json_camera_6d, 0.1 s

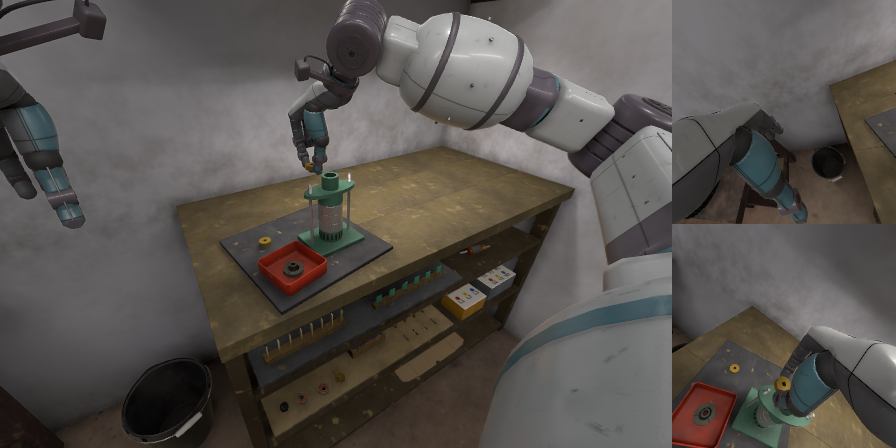R -52 -132 618, 1 85 53, -59 -42 69, 11, tips 22 36 153, 23 80 155, 9 56 79. L -361 -34 368, 0 85 53, 79 33 -52, 119, tips 22 14 152, 30 -130 154, 6 -130 154. Camera 448, 0 -85 -53
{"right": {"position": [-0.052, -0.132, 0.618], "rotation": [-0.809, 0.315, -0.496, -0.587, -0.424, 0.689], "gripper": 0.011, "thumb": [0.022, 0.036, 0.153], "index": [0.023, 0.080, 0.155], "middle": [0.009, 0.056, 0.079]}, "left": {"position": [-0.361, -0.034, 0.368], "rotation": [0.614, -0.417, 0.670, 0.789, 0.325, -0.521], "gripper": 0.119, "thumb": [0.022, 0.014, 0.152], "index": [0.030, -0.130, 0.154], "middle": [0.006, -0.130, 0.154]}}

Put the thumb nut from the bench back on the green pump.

{"right": {"position": [-0.059, -0.114, 0.624], "rotation": [-0.808, 0.311, -0.500, -0.589, -0.424, 0.688], "gripper": 0.000, "thumb": [0.023, 0.049, 0.150], "index": [0.025, 0.065, 0.151], "middle": [0.009, 0.056, 0.079]}, "left": {"position": [-0.360, -0.035, 0.369], "rotation": [0.614, -0.417, 0.670, 0.789, 0.326, -0.521], "gripper": 0.119, "thumb": [0.022, 0.014, 0.152], "index": [0.030, -0.130, 0.154], "middle": [0.006, -0.130, 0.154]}}
